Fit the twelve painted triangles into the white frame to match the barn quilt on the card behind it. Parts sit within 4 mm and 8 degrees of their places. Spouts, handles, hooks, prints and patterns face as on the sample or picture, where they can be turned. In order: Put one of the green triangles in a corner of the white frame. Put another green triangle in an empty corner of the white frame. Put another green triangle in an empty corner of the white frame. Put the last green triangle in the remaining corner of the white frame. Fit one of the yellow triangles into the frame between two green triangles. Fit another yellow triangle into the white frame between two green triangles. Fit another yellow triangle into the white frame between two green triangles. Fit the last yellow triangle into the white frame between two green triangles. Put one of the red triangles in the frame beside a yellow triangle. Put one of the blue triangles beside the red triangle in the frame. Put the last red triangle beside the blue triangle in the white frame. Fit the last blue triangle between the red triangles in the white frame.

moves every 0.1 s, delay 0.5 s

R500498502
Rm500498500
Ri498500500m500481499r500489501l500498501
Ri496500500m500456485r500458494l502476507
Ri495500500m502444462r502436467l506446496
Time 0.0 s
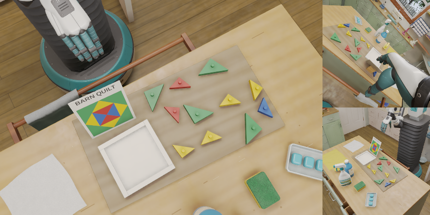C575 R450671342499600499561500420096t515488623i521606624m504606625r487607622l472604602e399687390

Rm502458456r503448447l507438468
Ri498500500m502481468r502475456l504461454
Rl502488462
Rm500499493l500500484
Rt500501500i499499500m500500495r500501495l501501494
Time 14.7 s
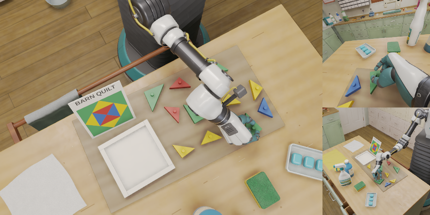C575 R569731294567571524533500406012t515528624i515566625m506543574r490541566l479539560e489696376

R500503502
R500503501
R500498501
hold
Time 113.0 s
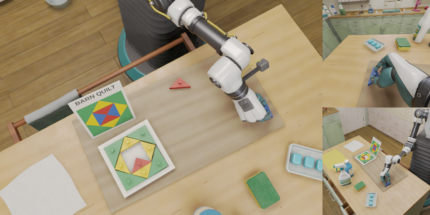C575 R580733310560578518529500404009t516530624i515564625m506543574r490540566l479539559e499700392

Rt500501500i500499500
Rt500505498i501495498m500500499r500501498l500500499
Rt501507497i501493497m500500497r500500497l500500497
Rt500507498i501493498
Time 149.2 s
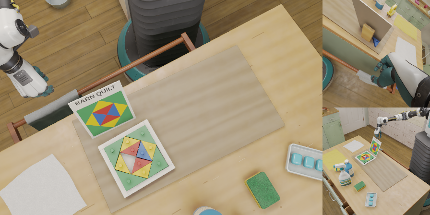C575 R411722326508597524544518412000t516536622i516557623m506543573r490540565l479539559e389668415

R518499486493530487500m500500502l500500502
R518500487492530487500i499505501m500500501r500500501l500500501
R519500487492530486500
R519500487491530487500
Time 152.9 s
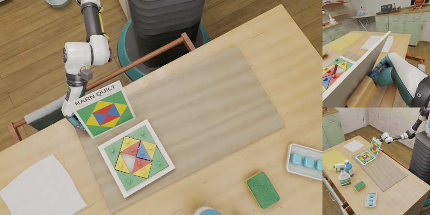C575 R442733296547571448426500433001t515535624i516559626m507543574r490540566l479539559e436705419

Rm500500497r500500497l501501497
Rm500500497
Rm500500497r500500497
Rm500500497r500500497l500500498
R500497501
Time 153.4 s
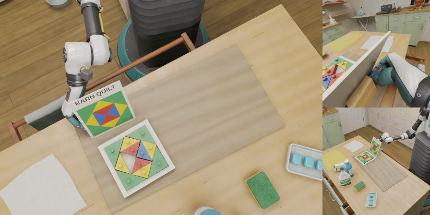C575 R442733296547571448426500433000t515536624i516558625m507543572r490540563l479539557e436705419

R498494503m500500497r499501498l500500498
R495491506
R494489509m500500497r500501498l500501499
R493487509
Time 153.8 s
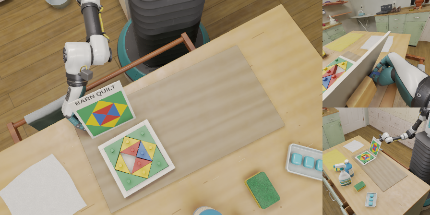C575 R442733296547571448426500433000t515536624i516558625m507544568r491540560l479540554e436705419

R493487509
R493486509i501493498m500501499r499502499l500501499
R493487509
R491489509
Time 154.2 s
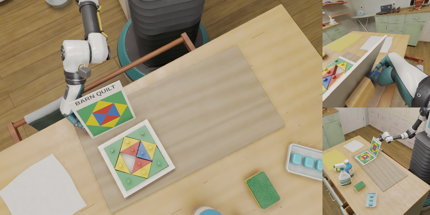C575 R440731298547571448426500433000t515536624i516558625m507544565r490541557l479540552e433705421

R489492507
R488495505
R490496503
R493494502
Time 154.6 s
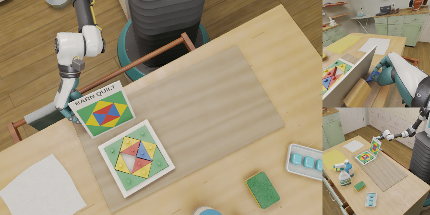C575 R437726302547571448426500433000t515536624i516558625m507545563r490542556l478542551e427703424

R495489501
R497483500500498500500
R493475497501494501500
R487466493503489503500
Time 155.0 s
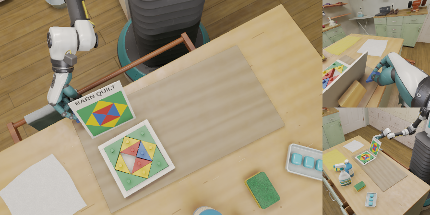C575 R432724304547571448426500433000t515536624i516558625m507545563r490543556l478542551e420701426

R481459489504485505500
R479455487505481506500
R481457485505481506500
R487461484504483506500
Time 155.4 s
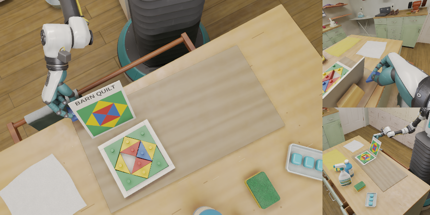C575 R430719304549571449428500431000t515536624i516558625m507545563r490543556l478542551e414697425

R496469484503488505500
R505476485502492505500
R513485485502496504500
R520494486501500503500
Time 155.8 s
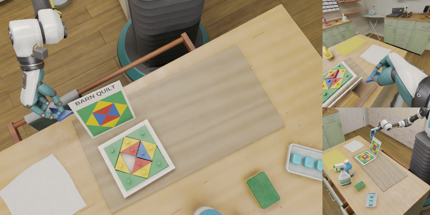C575 R422703299553578466446500416000t515536624i516558625m507545563r490543556l478542551e397680416

R529502486500504501500
R536510487500509500500
R539514489500511499500
R537515491499512499500
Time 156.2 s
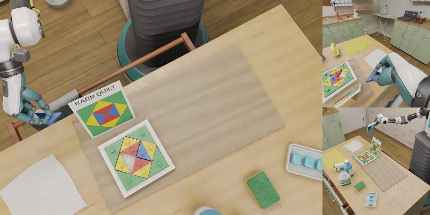C575 R422694293551582475457500410000t515536624i516558625m507545563r490543556l478542551e400678406

R528512494499509499500
R518508497499506500500
R507503500499503500500
R502500501
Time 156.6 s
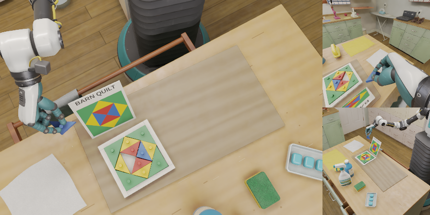C575 R434697288549582471449500414000t515536624i516558625m507545563r490543556l478542551e420689398

hold
hold
hold
hold
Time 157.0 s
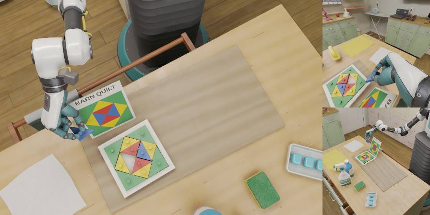C575 R442701285546582466441500419000t515536624i516558625m507545563r490543556l478542551e432694397

hold
hold
R501498502
hold
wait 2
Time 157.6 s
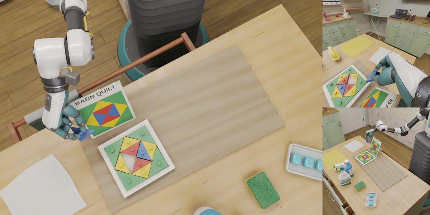C575 R442701285546582466441500419000t515536624i516558625m507545563r490543556l478542551e432694397

B500499503
B500498513
B500496527
B501493542
B501491555
B501489565
B501488571
B501487576
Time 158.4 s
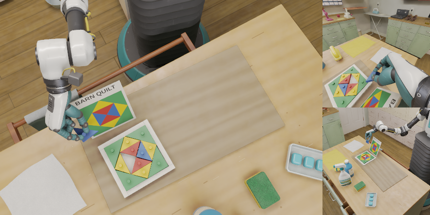C575 R448701284548582467444500417000t515536624i516558625m507545563r490543556l478542551e433694394

B501488578
B501488577
B502488572
B501489563
